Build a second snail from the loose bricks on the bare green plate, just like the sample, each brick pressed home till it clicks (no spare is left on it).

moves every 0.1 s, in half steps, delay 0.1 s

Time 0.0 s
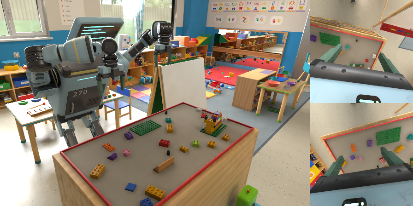C522 R450588485500600500573500569110e375547475 L514573574499600500572500569110e493537645

hold
B501502498
B504506493
B509512485
B513517478
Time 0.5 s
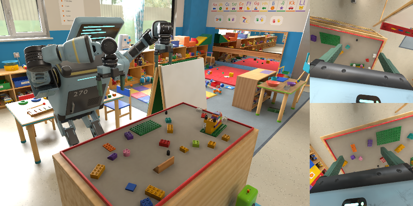C522 R450588484500600500574500568110e375547475 L515573572500600500573500568110e495537644

B517522472
B521527467
B524531462
B526533459
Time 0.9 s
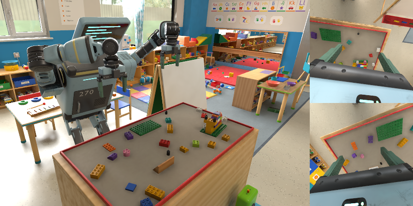C522 R453588479500600500579500561110e377547476 L526573560500600501579500561110e510537635

B527534457
B527534456
B527534456
B526532458
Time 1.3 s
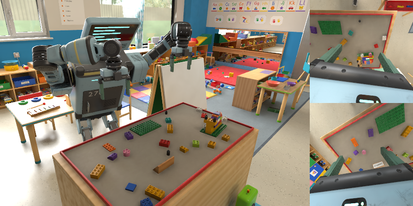C522 R456588470500600500587500550110e380547478 L539573542500600501586500550110e533537618

B523530462
B521527466
B518523471
B514518477
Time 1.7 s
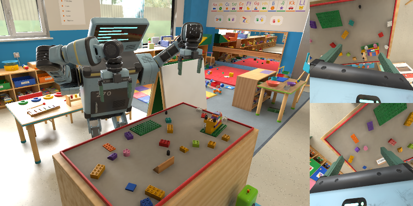C522 R458588463500600500592500540110e383547479 L548573525500600501592500540110e551537601

B509513484
B505507491
hold
hold
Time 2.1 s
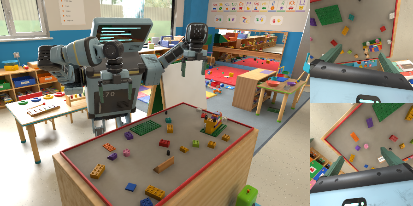C522 R458588460500600500593500536110e385547480 L551573518500600501593500536110e559537592

hold
hold
hold
R493518476500510500460 L523508485
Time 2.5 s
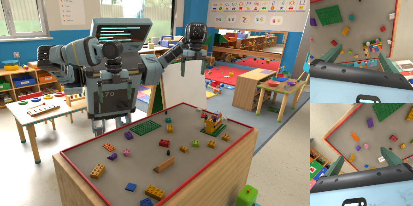C522 R458588460500600500593500536110e385547480 L551573518500600501593500536110e559537592

R485538451500520500460 L546518467
R480558431500524500460 L563534452
R477566425500528500464 L571546447
R477570425500530500500 L569556454
